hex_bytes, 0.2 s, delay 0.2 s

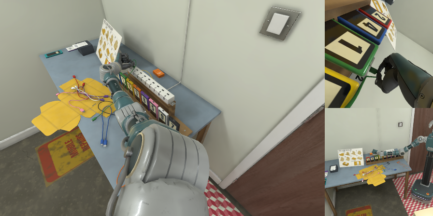R -173 476 804, 81 18 56, -57 -1 82, 0, tips 16 38 107, 19 52 109, 7 46 62, -10 44 56, -23 42 51. Base. Head -85 48. Camera 1471, 0 74 67, 100 0 0

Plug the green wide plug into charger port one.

7CF8087FD800800800FFB7F97DA8197F98278218007FA8138007F980D8097F3805800800800800800
